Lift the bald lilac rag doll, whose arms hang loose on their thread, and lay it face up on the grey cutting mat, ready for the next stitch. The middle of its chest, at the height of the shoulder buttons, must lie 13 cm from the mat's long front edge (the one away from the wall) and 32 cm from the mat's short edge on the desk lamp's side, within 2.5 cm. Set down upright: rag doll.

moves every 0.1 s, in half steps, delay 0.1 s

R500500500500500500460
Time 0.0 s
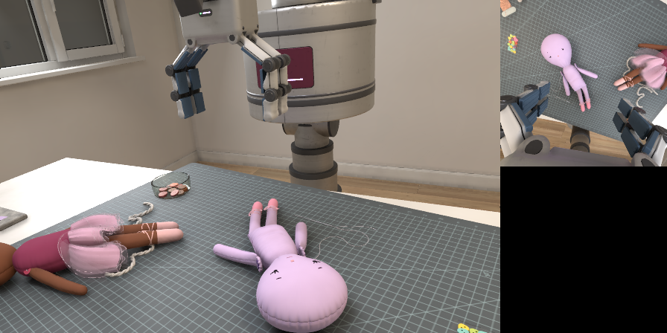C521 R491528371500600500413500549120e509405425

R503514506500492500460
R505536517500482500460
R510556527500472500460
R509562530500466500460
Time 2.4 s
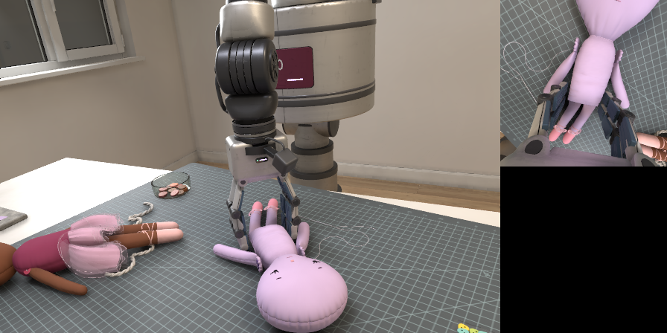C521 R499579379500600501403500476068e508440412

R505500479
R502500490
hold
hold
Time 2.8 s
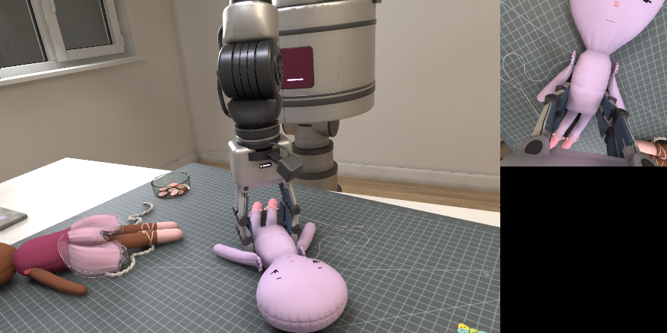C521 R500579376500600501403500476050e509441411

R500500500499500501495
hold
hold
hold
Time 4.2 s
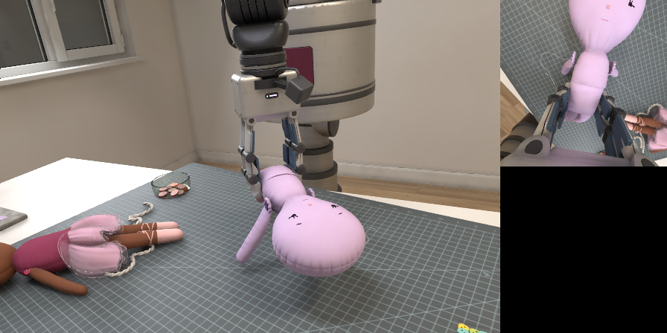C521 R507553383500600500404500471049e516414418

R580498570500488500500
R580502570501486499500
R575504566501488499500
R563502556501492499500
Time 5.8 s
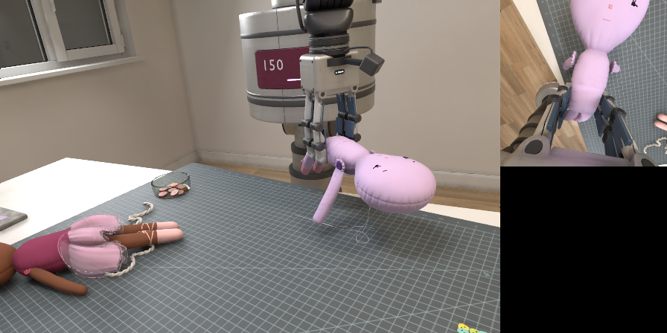C521 R531553404500600501408500460049e531409419

R507516485
R516532468
R523548452
R525554445497498500500
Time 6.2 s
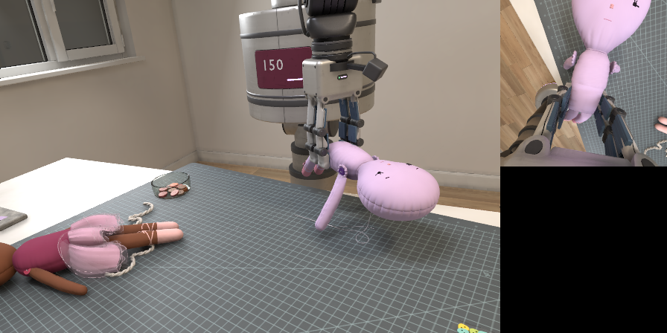C521 R533558400500600501408500460049e533414416

R523560447
R522562451
R519562456
R516558465
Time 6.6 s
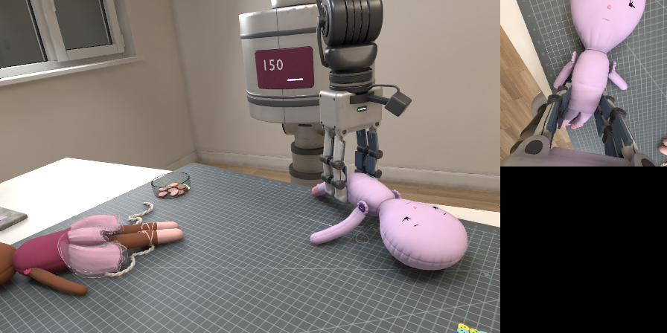C521 R537569390500600500409500459049e537428411

R513546473
R507534482
R503518489
hold
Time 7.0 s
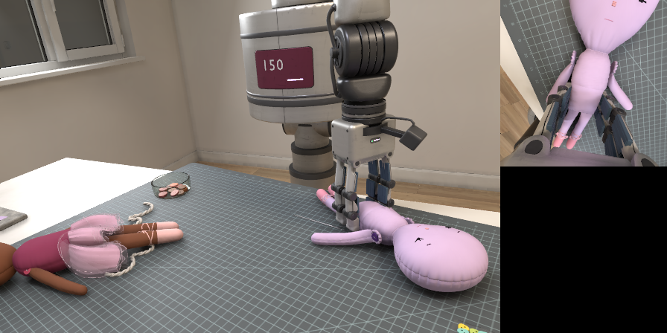C521 R540578385500600500409500459049e538436409

R500500500
hold
hold
R500500500500500500519
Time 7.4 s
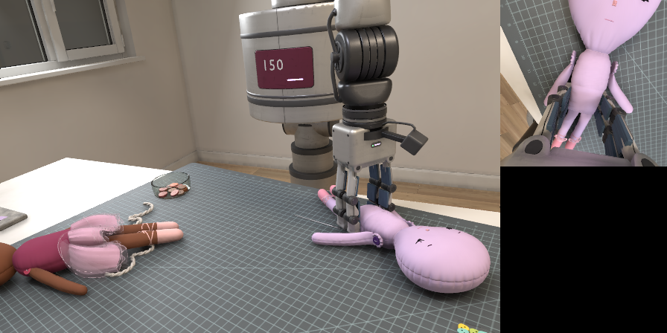C521 R540578385500600500409500459049e538436409

R500496500
R499488501
R499474504
R497456506
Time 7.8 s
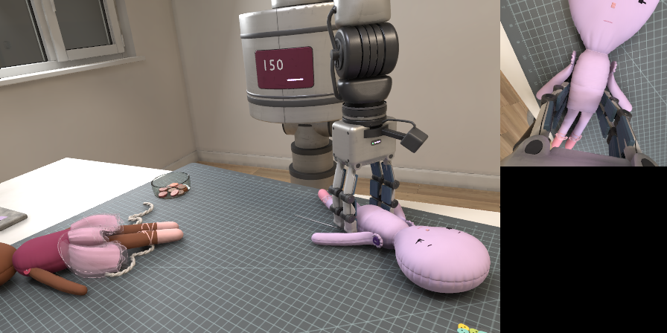C521 R539576385500600500409500459068e538434410

R498438507500500500540
R496422510500500500540
R496410513501500499540
R493404513503502500540
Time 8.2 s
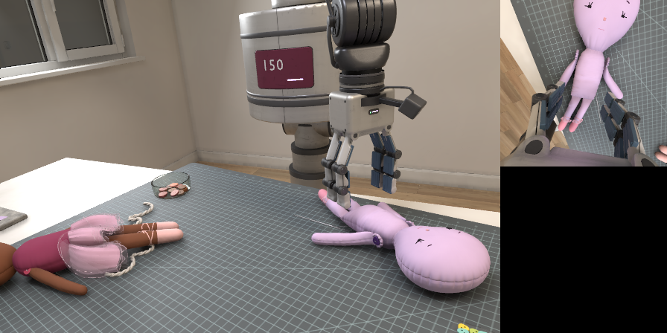C521 R539562387500600499409500459086e537420414

R494406511501500501534
R496416510
R498432510500500500500
R498462507
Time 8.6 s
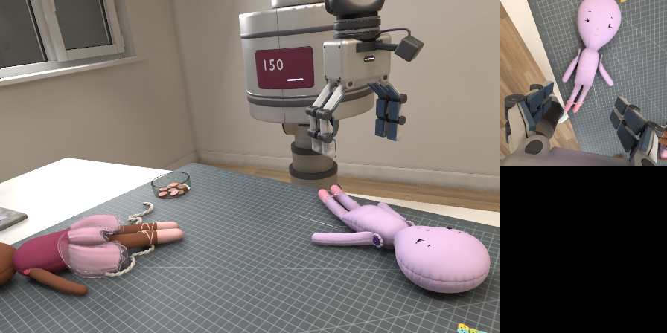C521 R538545389500600499408500460119e536405421

hold
hold
hold
hold
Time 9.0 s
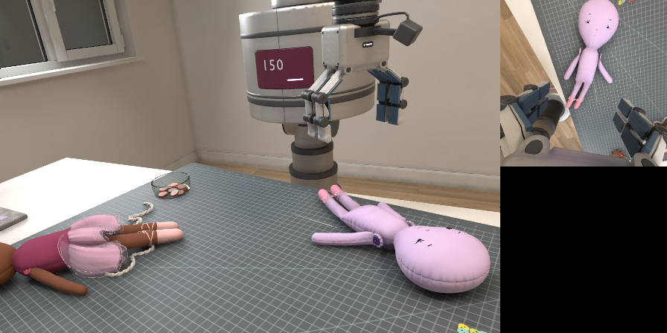C521 R538543389500600500408500460120e536404422

hold
hold
hold
hold
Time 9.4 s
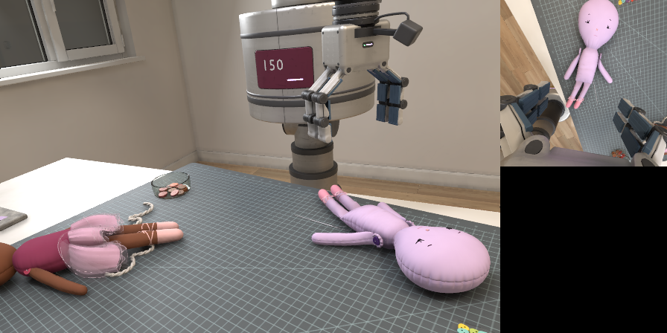C521 R538543389500600500408500460120e536404422

hold
hold
hold
hold
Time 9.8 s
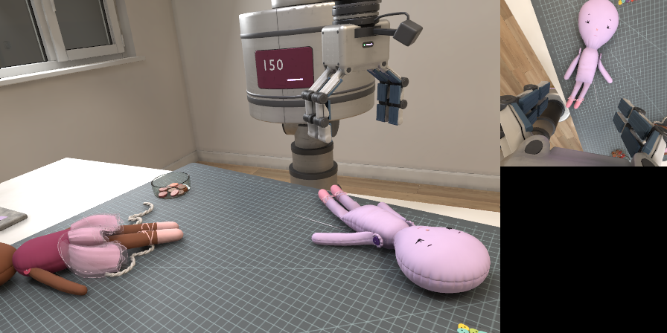C521 R538543389500600500408500460120e536404422

done
